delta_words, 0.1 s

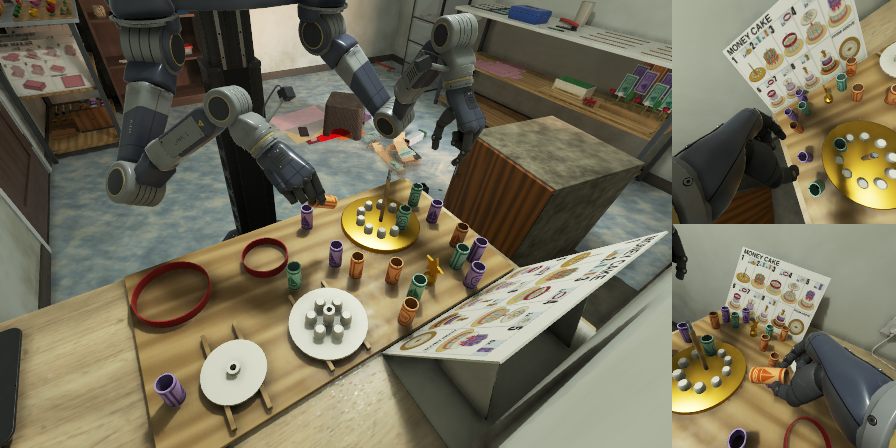R -22 426 530, 39 91 15, 61 -14 -78, 11, tips 15 28 124, 16 64 126, 7 45 63, -10 43 56, -22 42 51. L 270 378 649, -13 99 8, -58 -15 80, 29, tips 15 -16 124, 15 -77 125, 7 -44 75, -10 -40 66, -21 -39 60. Base. Camera 607, 3 69 73, 100 -5 0

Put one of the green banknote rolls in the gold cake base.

R left 5 up 1 near 3 tipnear 5 ccw 2 tipleft 8 close 11t501513497i502487496m500500500r500500500l501499501 L right 0 open 1t500500500i500500500m500500500r500500500l500500500 B500500500
